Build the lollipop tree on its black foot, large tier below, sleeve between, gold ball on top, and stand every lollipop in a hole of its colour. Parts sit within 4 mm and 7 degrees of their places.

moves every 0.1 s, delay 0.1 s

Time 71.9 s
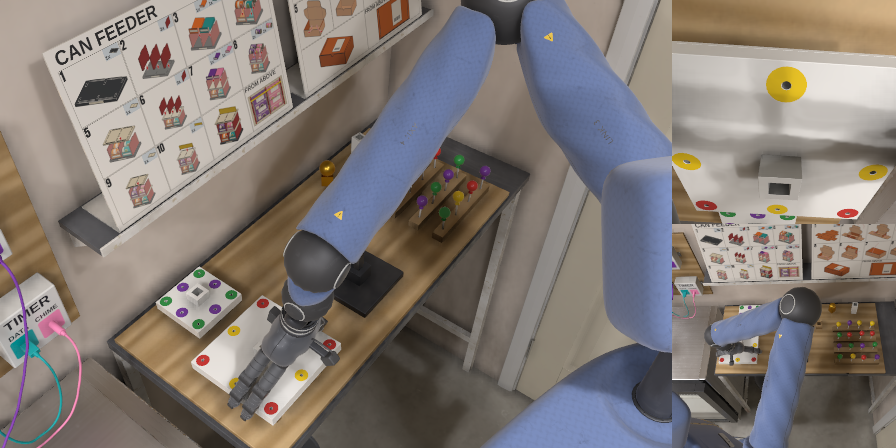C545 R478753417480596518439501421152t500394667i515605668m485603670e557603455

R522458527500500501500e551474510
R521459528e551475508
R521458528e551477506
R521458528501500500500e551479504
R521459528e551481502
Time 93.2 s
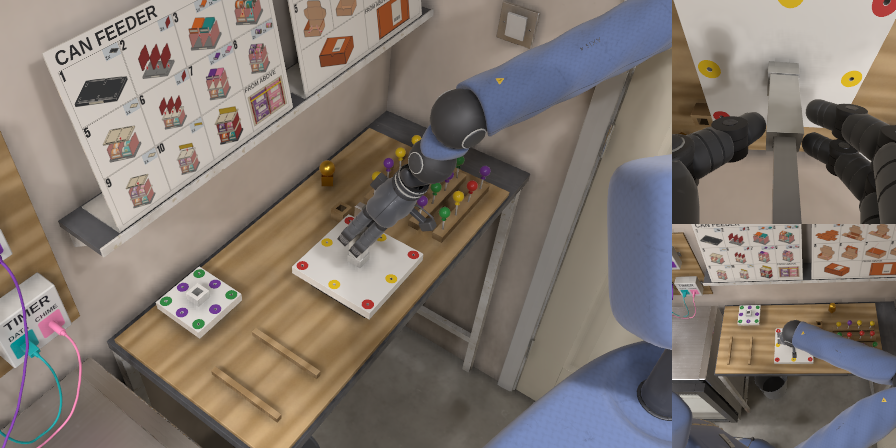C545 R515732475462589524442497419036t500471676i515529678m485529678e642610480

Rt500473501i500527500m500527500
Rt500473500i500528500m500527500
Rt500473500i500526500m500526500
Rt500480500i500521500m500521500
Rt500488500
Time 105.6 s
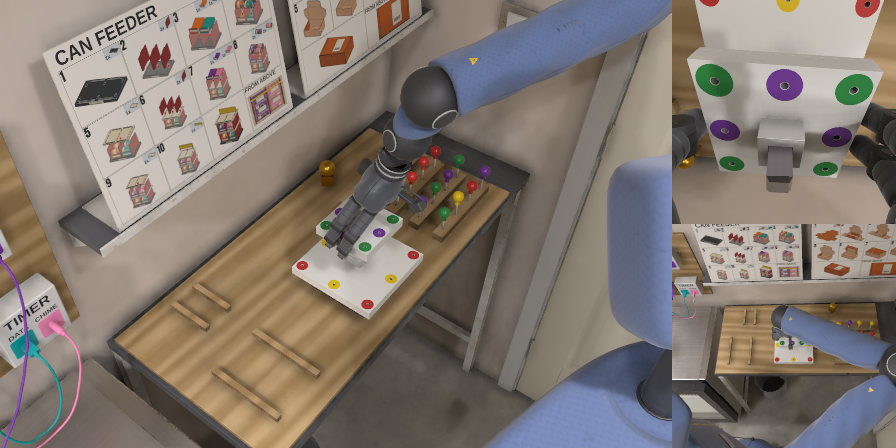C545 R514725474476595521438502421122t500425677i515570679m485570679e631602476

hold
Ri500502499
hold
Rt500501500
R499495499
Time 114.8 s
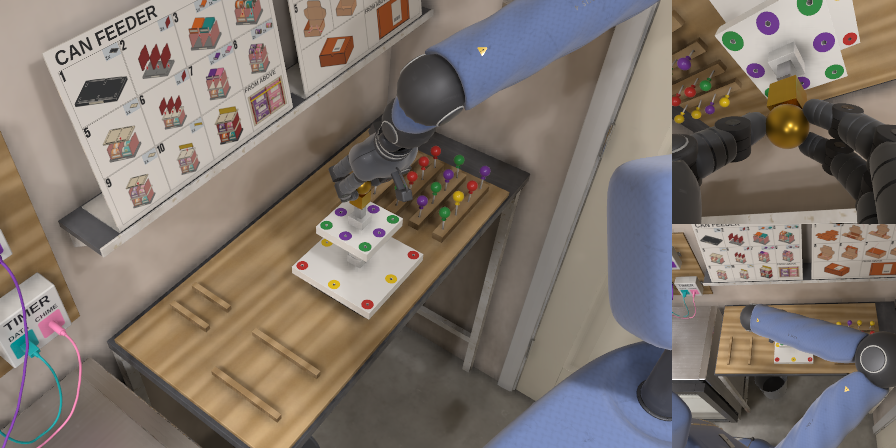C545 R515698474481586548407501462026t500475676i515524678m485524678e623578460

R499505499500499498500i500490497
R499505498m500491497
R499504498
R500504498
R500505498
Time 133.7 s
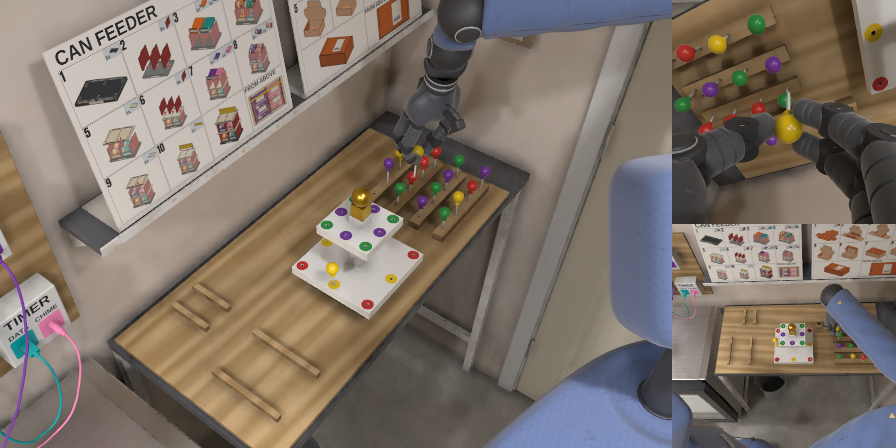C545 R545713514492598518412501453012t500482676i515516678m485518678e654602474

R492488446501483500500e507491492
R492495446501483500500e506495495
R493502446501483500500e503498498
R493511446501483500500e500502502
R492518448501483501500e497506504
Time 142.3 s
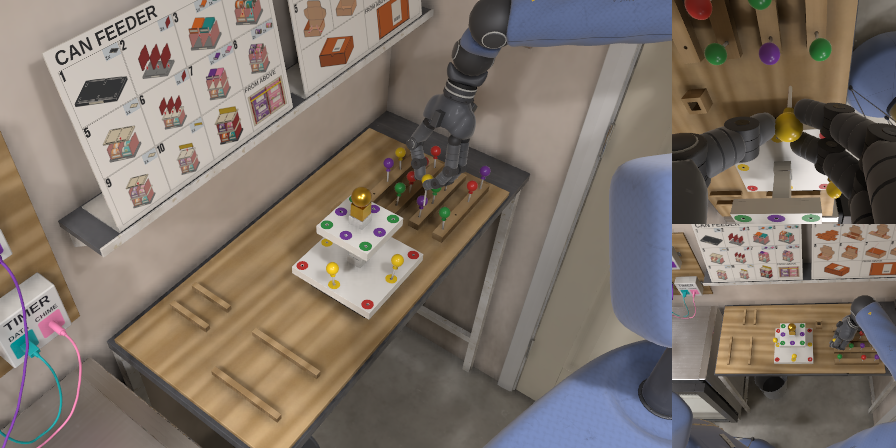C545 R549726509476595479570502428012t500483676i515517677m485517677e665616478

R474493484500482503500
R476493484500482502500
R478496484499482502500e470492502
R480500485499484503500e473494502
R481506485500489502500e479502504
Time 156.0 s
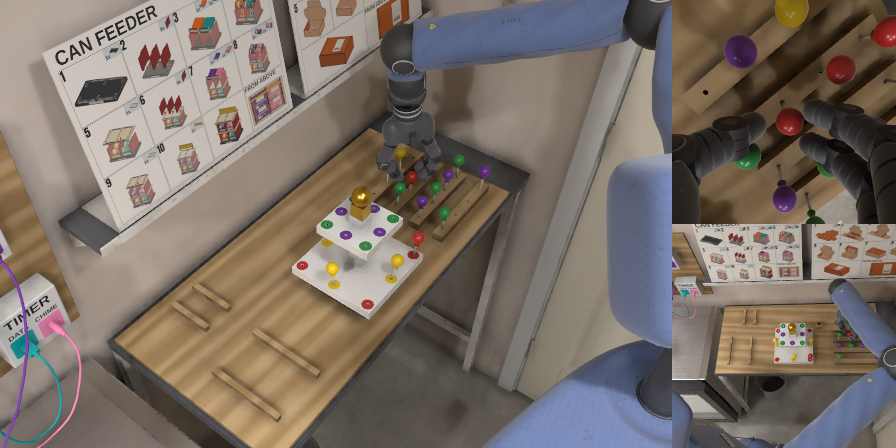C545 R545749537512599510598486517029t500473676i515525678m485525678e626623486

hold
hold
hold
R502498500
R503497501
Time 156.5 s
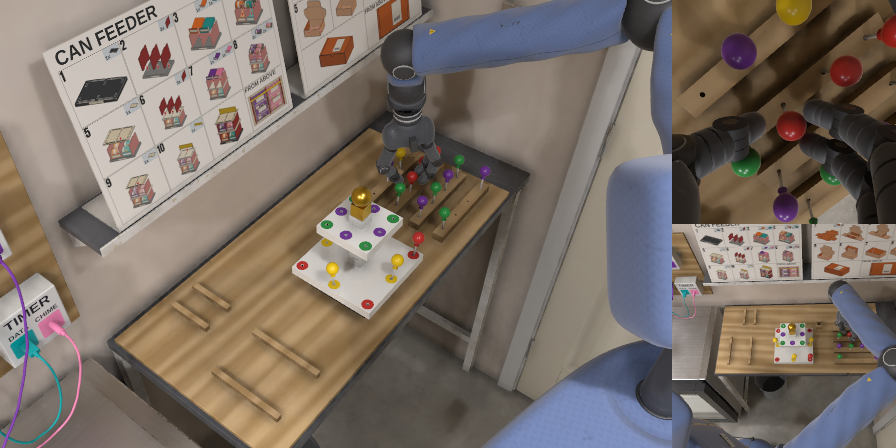C545 R545750537512599511598486517029t500473676i515525678m485525678e626623487

hold
hold
hold
Rt500508500i500491500m500492500
R499498499t500501500i500499500m500499500
Rt500505499i500495499m500496499
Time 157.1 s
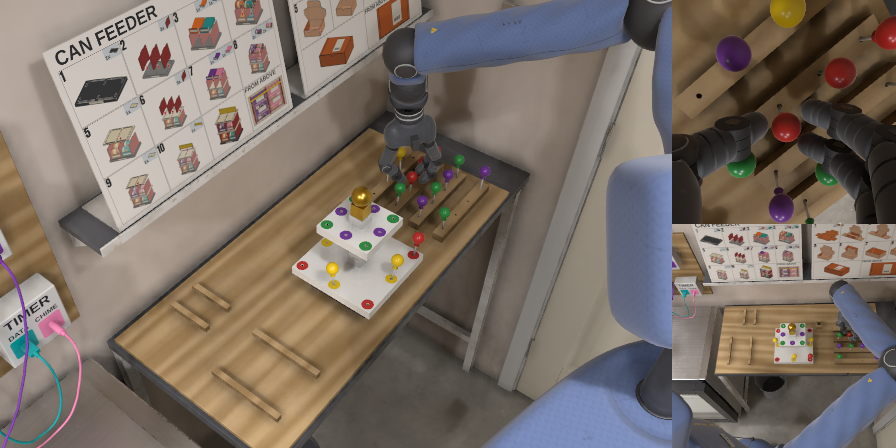C545 R546750538512599511598486517022t500477676i515521678m485521678e627623486

Rt500504500i500495500m500495500
Rt500504500i500495500m500496500
Rt500499500i500496500m500501500
Rt500502499i500499499m500498499
Rt500507497i500496498m500495498
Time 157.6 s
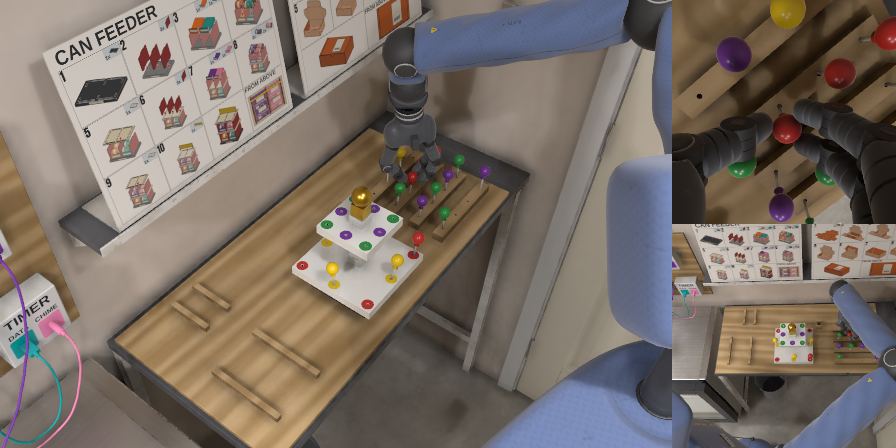C545 R546750538512599511598486517017t500479676i515516678m485520678e627623486

Rm500494498
Rt500508497i500496498m500493498
R499492498t500507498
R499482498i500496499
R499470499m500493498
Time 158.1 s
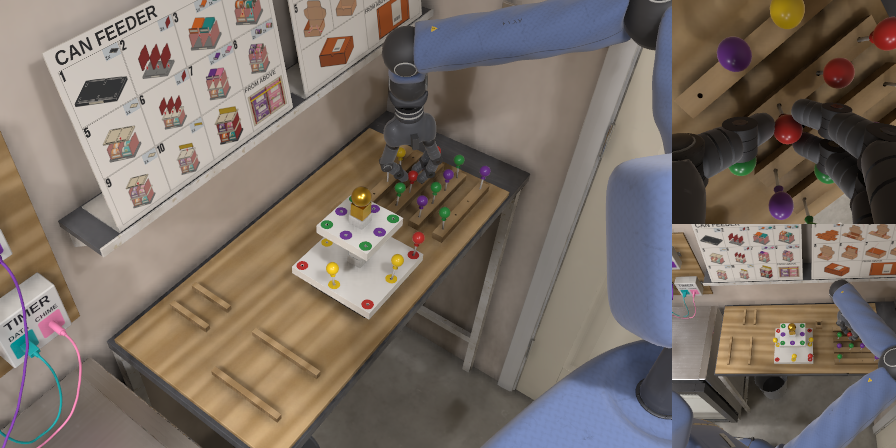C545 R546748538512599511598486517013t500481676i515515677m485519678e627623486

R499460498t500507498m500492498
R501456490500501500500i500495498
R503457477e504468486
R505467463500502499500t500508497i500494498m500491497e505464483
R506480451500502499500t500510496i500494498m500490496e510474487
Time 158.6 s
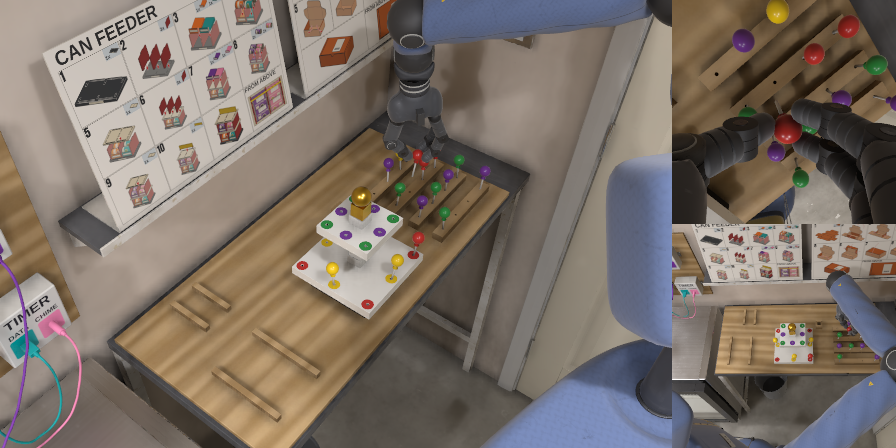C545 R547728532512599511598486516013t500482676i515515677m485519678e630611481

R507491444499502499500t500511496i500493498m500489496e514488493
R508496443499502499500t500512496m500488496e515494496
R507496443499502499500e512492494
R507496443499503499500e505480488
R507495442499503499500e503478487
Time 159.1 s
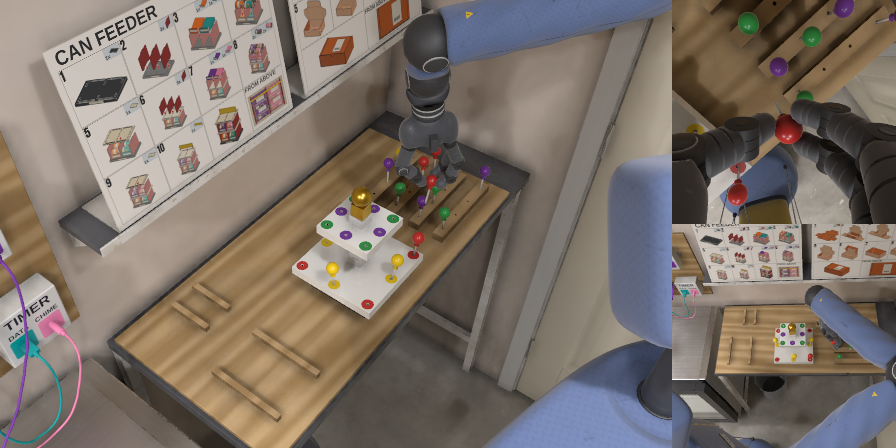C545 R551724503514598511598485512012t500482676i515514677m485519678e637600475

R507495441499502499500e505486491
R504496442498502499500e503494495
R499496443498503499500e496494496
R490496445499503499500e485494497
R478496447499503499500e473494498
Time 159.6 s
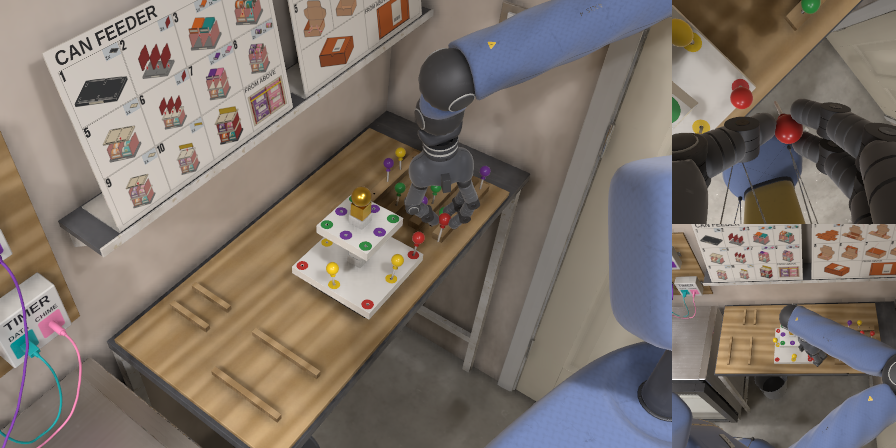C545 R552722473515598510598484508012t500483676i515514677m485519678e637591469

R466496452498503499500e461495498
R457496460498503499500e454497498
R452497467e450500497
R449497472499502500500m500487495e449502495
R451503476499503500500e450506496
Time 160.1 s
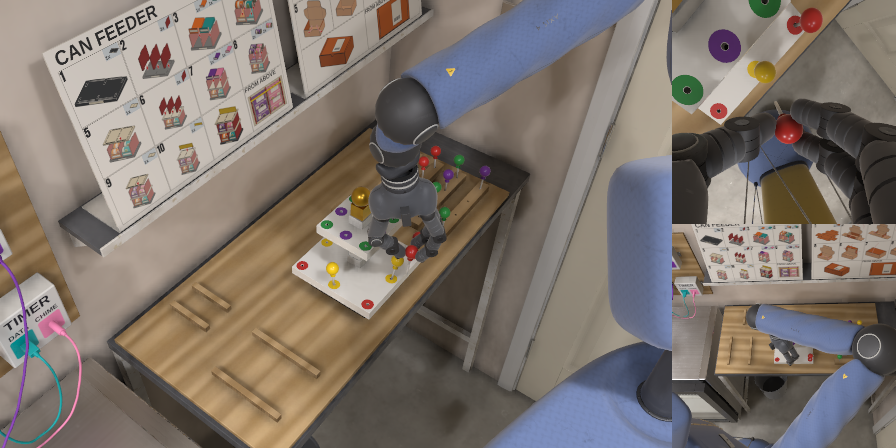C545 R532720452517598509598482504012t500483676i515514677m485519678e615587467

R457515479t500509496i500495498m500488495
R469523484500501500500t500510496i500494498m500487495
R484524491t500511495
R495518496
Rt500510496i500495498m500488495
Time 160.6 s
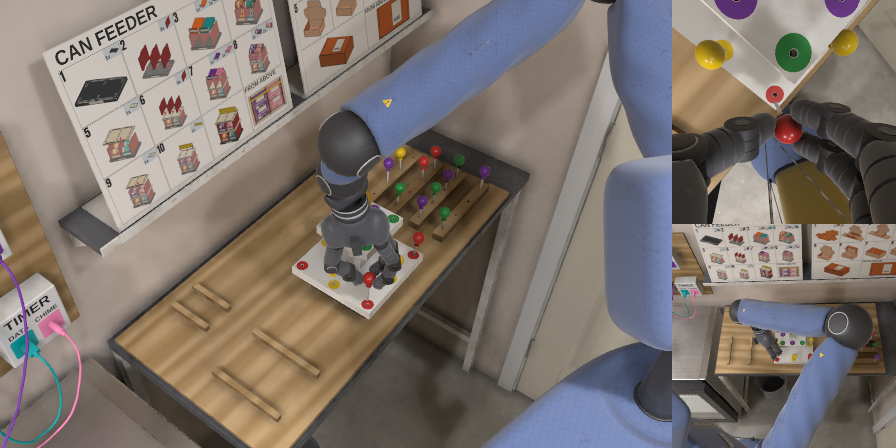C545 R516729445518598508598481501011t500482676i515514677m485518678e593593466

R500501498500500501500t500507497i500497499m500490496
hold
hold
hold
R500499499
R500499500
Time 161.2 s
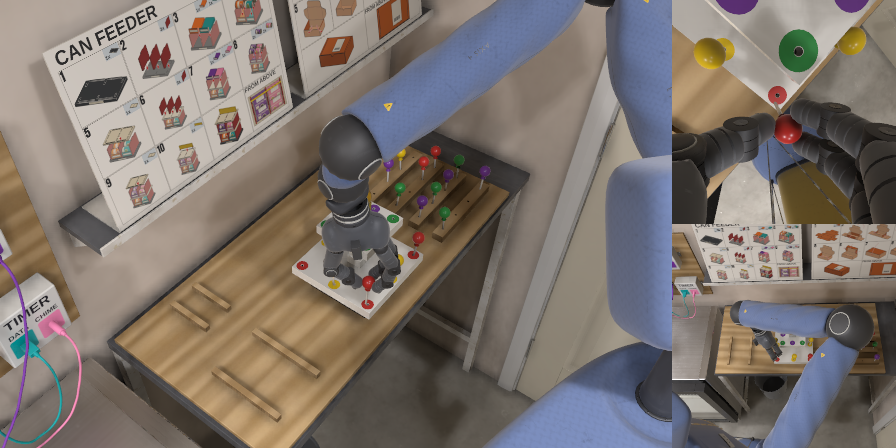C545 R516730445517598508598482501012t500482676i515514677m485518678e592595467

hold
hold
hold
R499501501500501497500
R498502503500501495500
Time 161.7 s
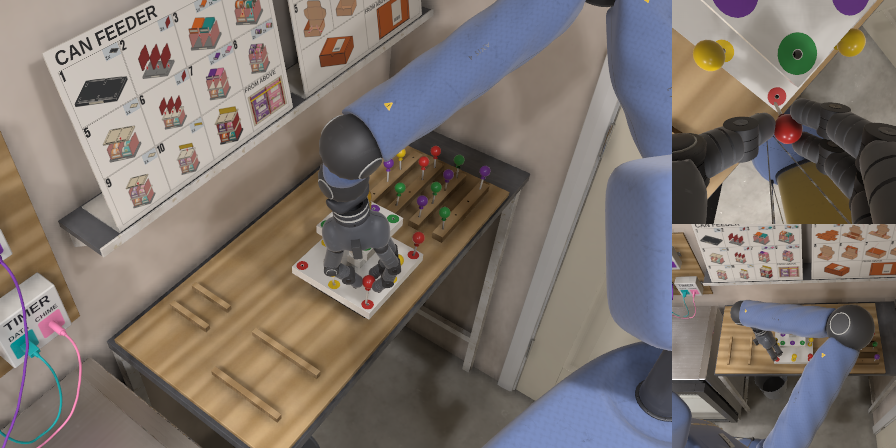C545 R516730445518598508598482501012t500482676i515514677m485518678e592595467

R497504502499501496500
R498505501500500497500
R500505501
R500505499
hold
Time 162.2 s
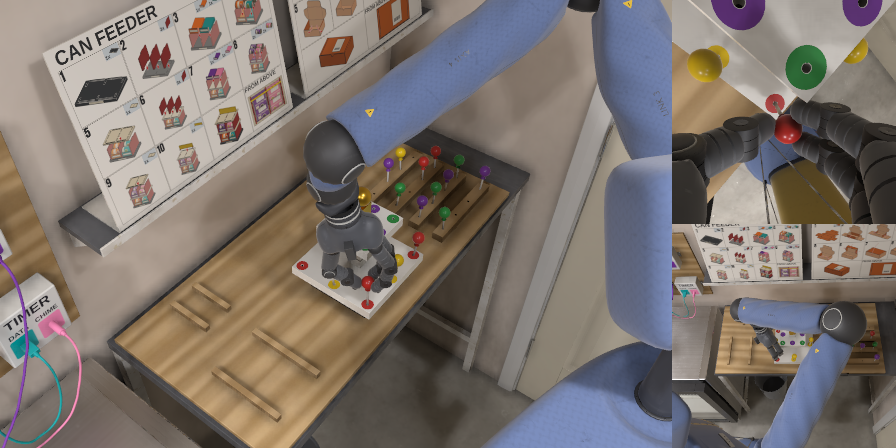C545 R515733447524597507597476500012t500482676i515514677m485518678e587597467

hold
hold
hold
R499505499t500506498i500498500m500492497
R500509499t500502499i500499500m500497499
R500507499t500499500i500501500m500501500
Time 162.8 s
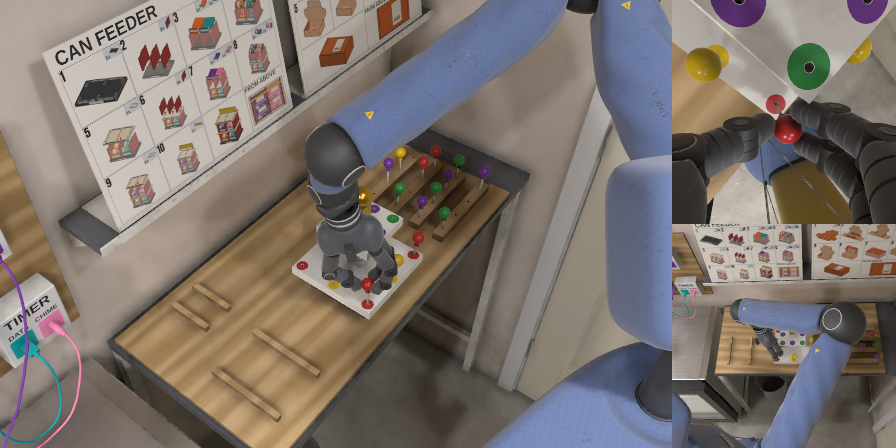C545 R515735447523597507597477500012t500482676i515515677m485518678e586598467

Rt500498500i500502500m500502500
Rt500497500i500504500m500503500
Rt500496500i500505500m500504500
Rt500495500i500508500m500505500
R499498499m500503500
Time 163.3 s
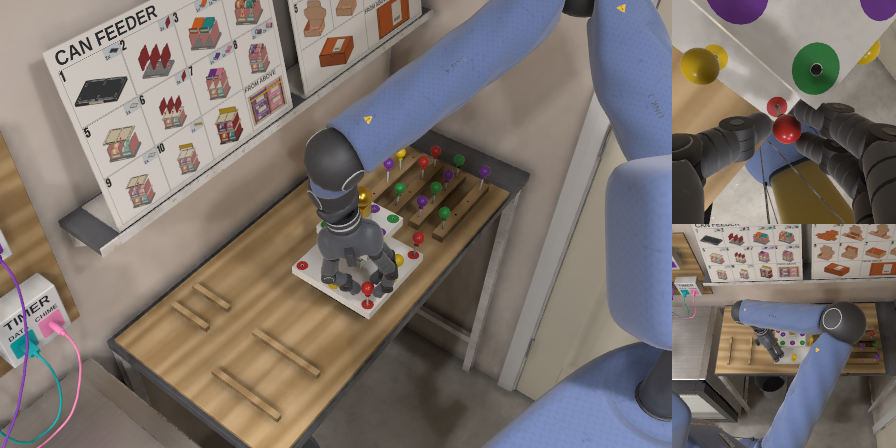C545 R516737447523597507597477500020t500478676i515518678m485522678e586599468

R497489498e500493496
R495479497e501484490
R496469495t500499501e503469479
R501464494e508464476
R512460500e523468483
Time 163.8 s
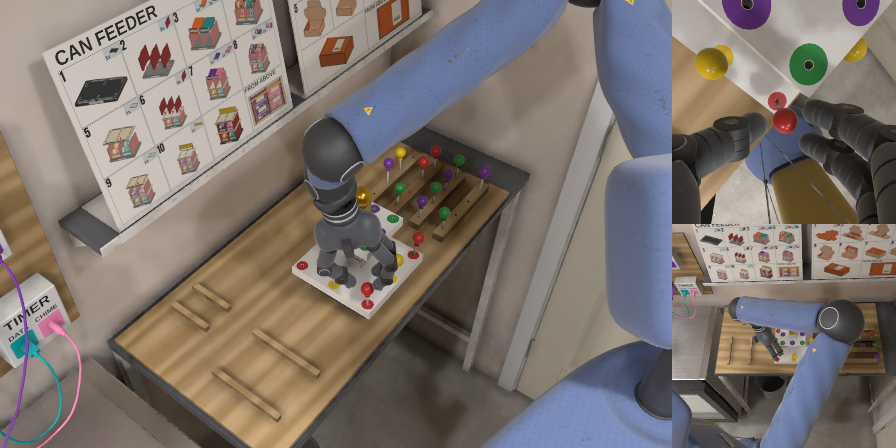C545 R514729446523597507597477500028t500474676i515524678m485525678e586592463

R524462509499499501500e538477494
R535476521e548488504
R541493530499498501500e549498510
R542504534499498501500e548505513
R540507535499498502500e546507513
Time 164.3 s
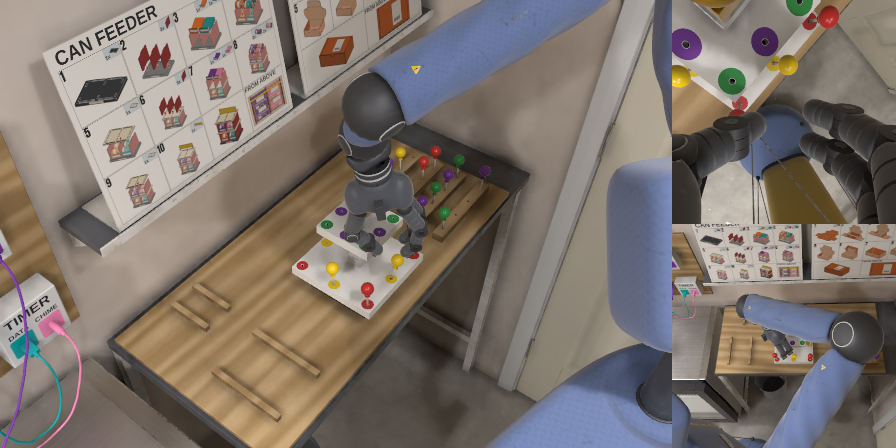C545 R528715454521597507598479502029t500474677i515525678m485525678e607581460

R536508537500498502500e543509512
R533509540500498501500e539511511
R527509544500498501500e535520515
R520510548500498502500e529523517
R512511551500498502500
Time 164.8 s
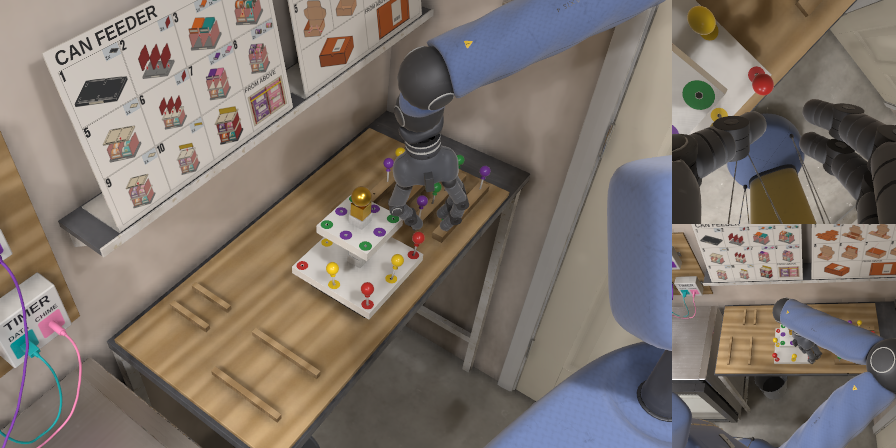C545 R548720475517598505598482506029t500474677i515525678m485525678e630586466

R505510552500498501500
R497509552500498501500
R491509552500498501500e490516510
R489509552501498502500e485515509
R488510552501498502500e483516510
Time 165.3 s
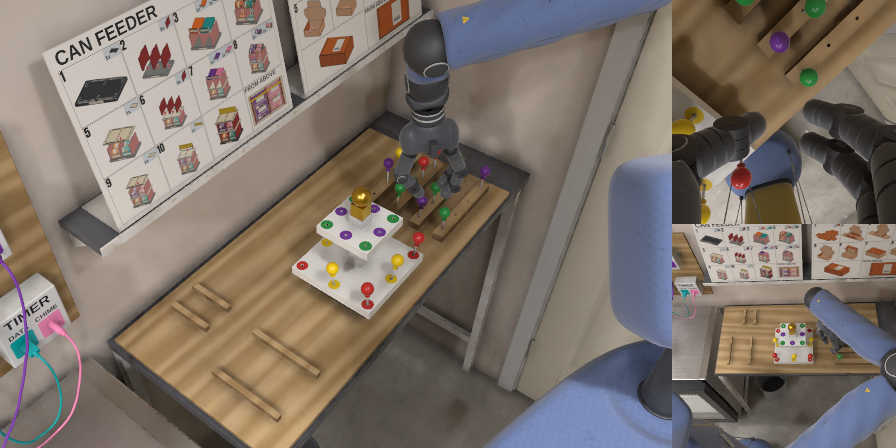C545 R550727504514599503598485510029t500474677i515525678m485525678e633595473

R488509553501498502500e482520513
R488509553500497502500e482526515
R488510553
R488510552501498502500
R487509552501498502500e478533515
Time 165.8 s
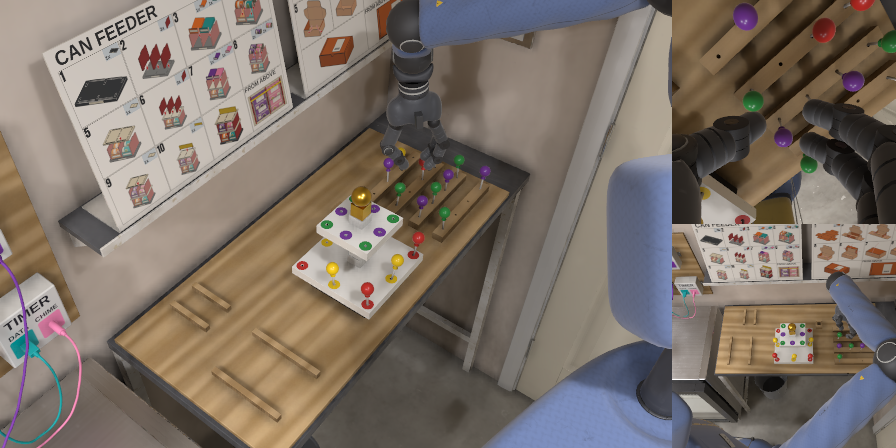C545 R545733533511599502598488514029t500474677i515525678m485525678e624606479

R488509551501498502500e475536515
R489512544500498502500
R491514534
R495519517
R498523504
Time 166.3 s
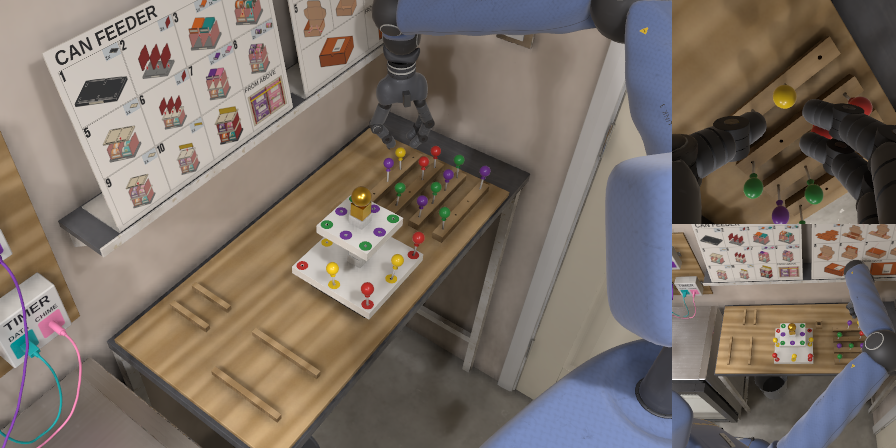C545 R541739558508600501598492517029t500474677i515525678m485525678e611619484

R500522499e502525509
R500518499e504526509
R500510499e502518506
hold
hold
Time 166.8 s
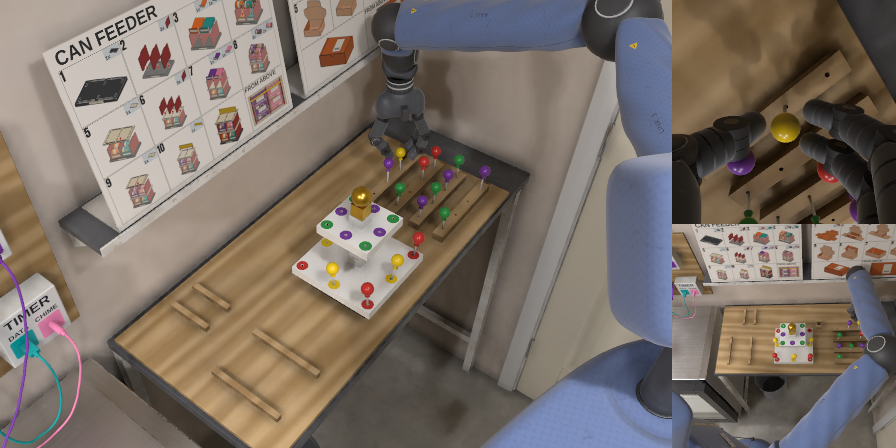C545 R541750560508600502598492517029t500474677i515525678m485525678e612629488

hold
hold
hold
Rt500506500i500493501m500495500
R499498499i500490501
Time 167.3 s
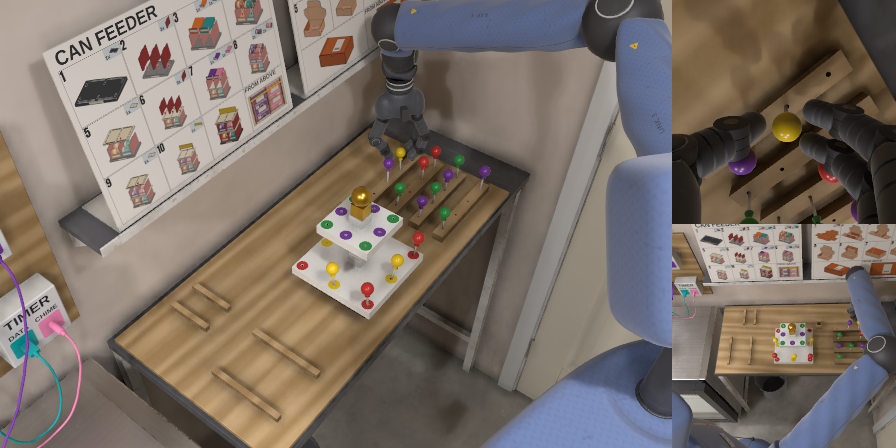C545 R541750559508600502598492517029t500474677i515525678m485525678e612629488

Rt500506500i500495500m500495500
Rt500506500i500495500m500495500
Rt500501500i500498500m500495500
Rt500503498i500496498m500498499
Rt500508496i500492496m500495497
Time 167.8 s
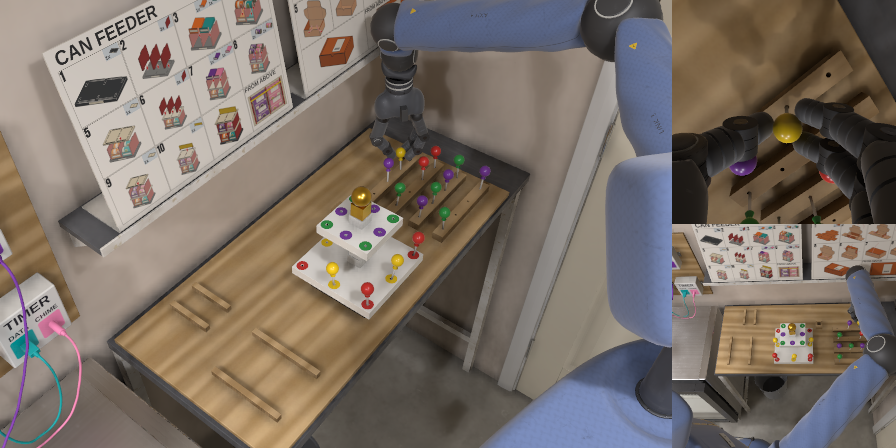C545 R541750560508600502598492517016t500480678i515518679m485519679e612629488

Rt500512495i500492496m500494497
R500492499t500510496i500493498
R500481499
R500473498500499500500
R500470496t500509497
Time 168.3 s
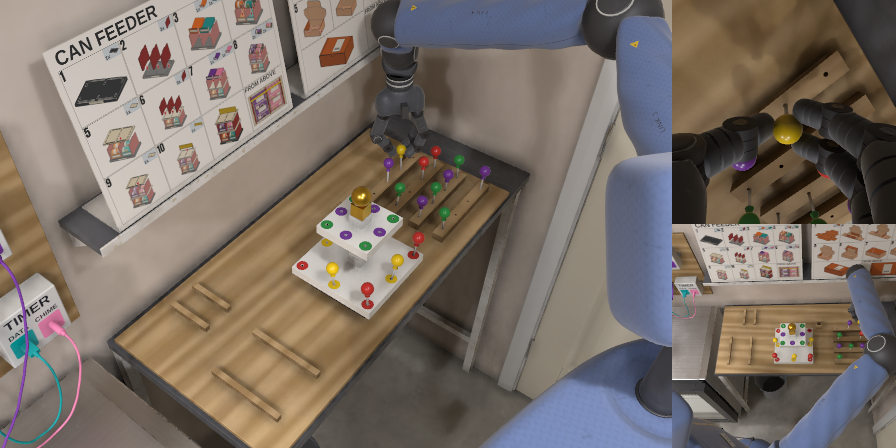C545 R541747560508600502598492517013t500481676i515516678m485518677e612627487

R504475491500495500500
R508484485499489500500
R512492479498484500500
R513494476497482500500
R510494475497482500500t500510496i500492497m500494498
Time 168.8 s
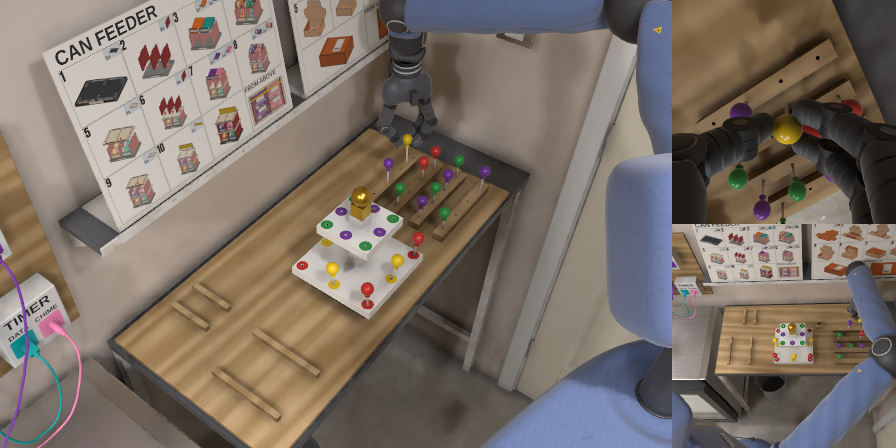C545 R544737554508600502594492532013t500481676i515516678m485518677e619618484

R505494477497482500500t500511496i500491497m500493498
R495494477497482500500t500510497i500492497m500494498
R485493477496482499500t500511496i500491497m500493498
R474493477496482499500t500509497i500492497
R464493478496481500500i500493497m500494498
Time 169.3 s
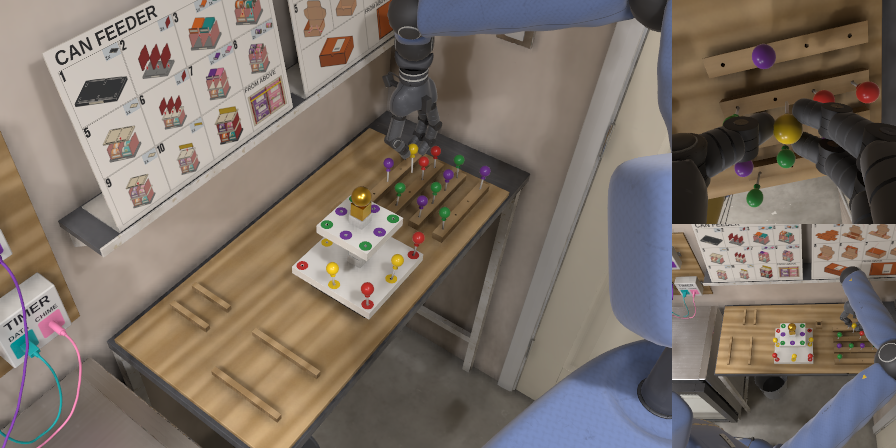C545 R544734542507600499578495562013t500482676i515516678m485518677e623612482

R461494478496481500500
R463493477497482500500
R467494471499483501500
R471493463501483504500m500493498
R473493456502485505500e502490495
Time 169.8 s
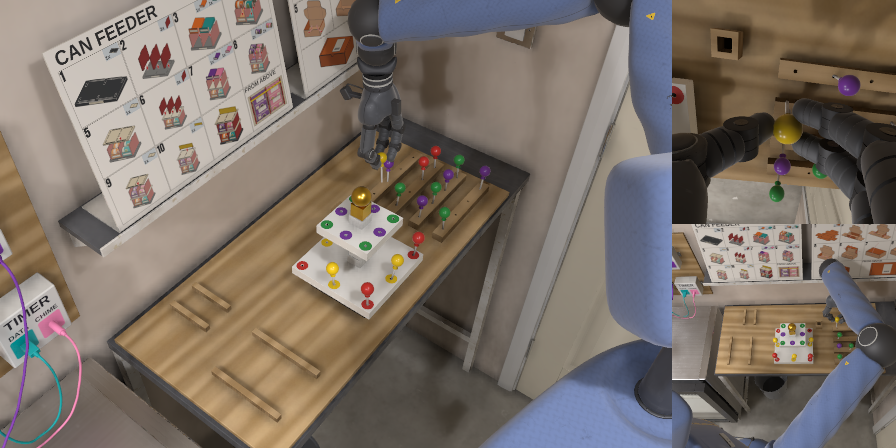C545 R525732530508600496553499585013t500481676i515516678m485518678e609608479

R473493453501491504500e498492495
R470496452499498502500t500511496i500491497m500492497
R467498453498503500500t500510497i500492498m500493498
R466499453497506498500t500509497i500493498m500494498
R467500453497508498500
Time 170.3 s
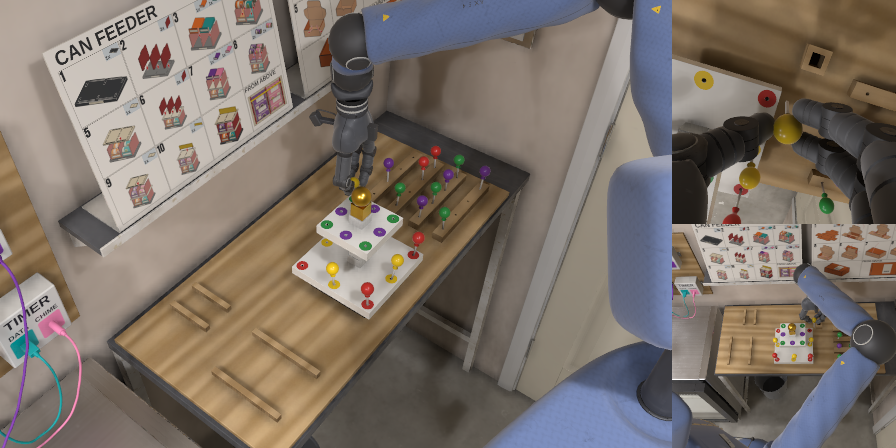C545 R510730507504600498542500591013t500482676i515516678m485518678e605604476

R473501459497508498500t500510496i500492497m500493497
R482500470498506498500t500511495i500491496m500492497
R489500482499504499500t500510496i500492497
R495499492t500509497i500493498m500494498
hold
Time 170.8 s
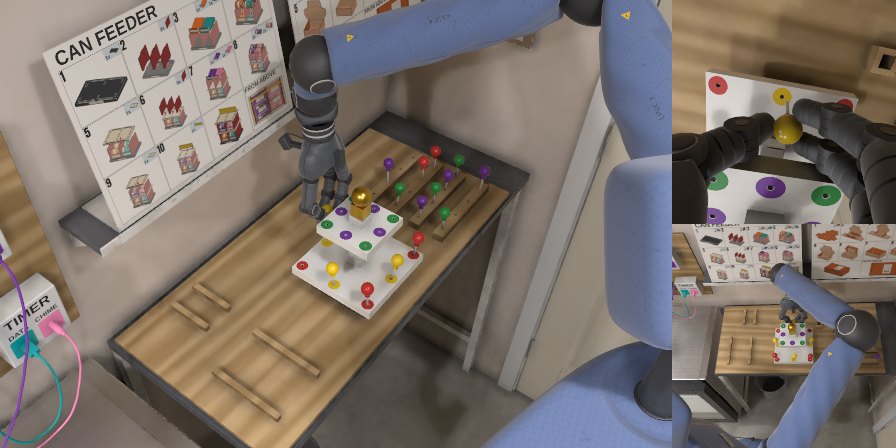C545 R497730489507600494552501585013t500482676i515516678m485518677e593606474

hold
R498501498498500500500
R497504498497500499500
R498506498498500500500
R499507498
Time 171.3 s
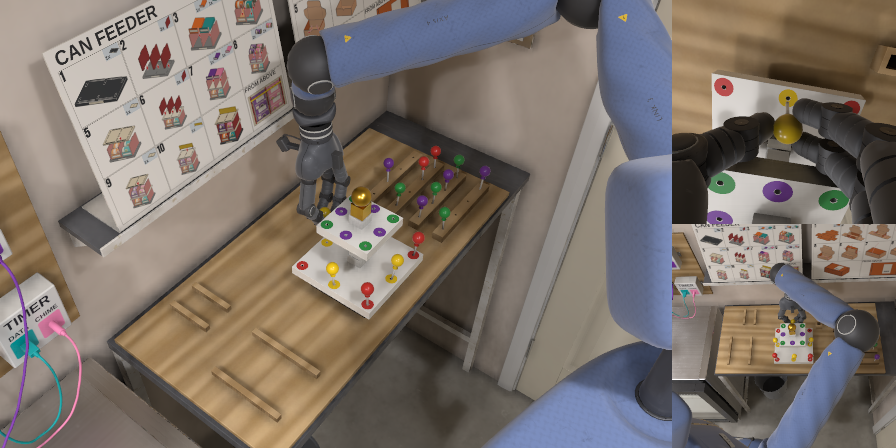C545 R496731488507599492553503585013t500482677i515516678m485518677e592608475

R501506498501500501500
R501505498501500501500
R500503498
Rt500510496i500492497m500493498
Rt500511495i500491496m500491497
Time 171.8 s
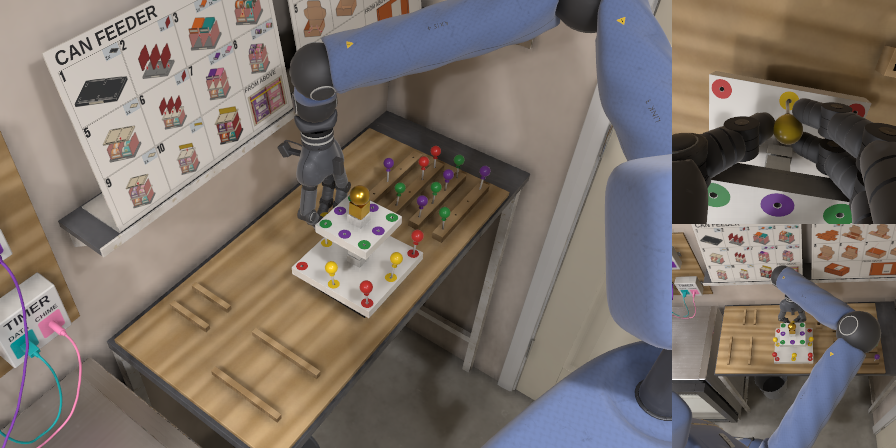C545 R497734488506600492553504585013t500482677i515516678m485518677e593610476

Rt500512495i500490496m500490497
R500499499
R500494498
R499490498
R499491499t500510496i500492497m500492497
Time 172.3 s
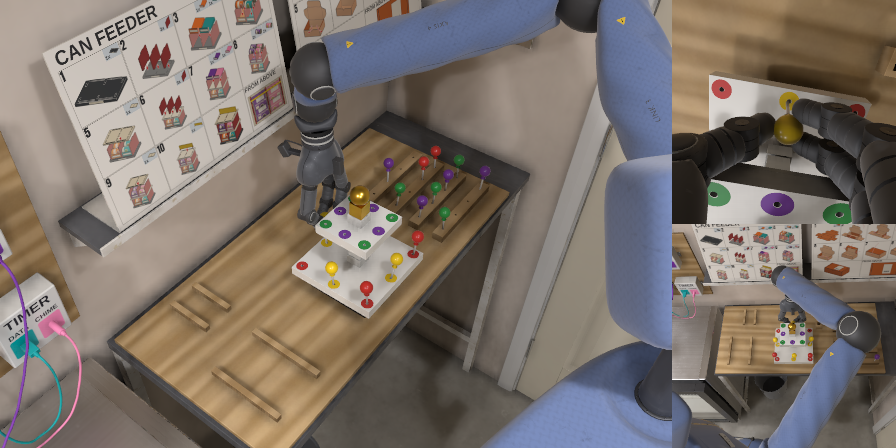C545 R497734488506599492553504585012t500482676i515516678m485518678e593609476

Rt500508497i500493498m500494498
hold
hold
R500501499499500499500
R500503500499500498500
